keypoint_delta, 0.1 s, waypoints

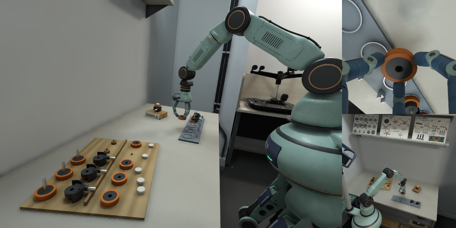R 96 296 970, 0 100 -1, -27 1 96, 44, tips 0 -30 146, 26 15 146, -26 15 146. Base. Camera 391, 2 29 96, 100 -9 0

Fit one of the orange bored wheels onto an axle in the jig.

R558491587488501513515500489t500508497i488494496m511494496 B500500500
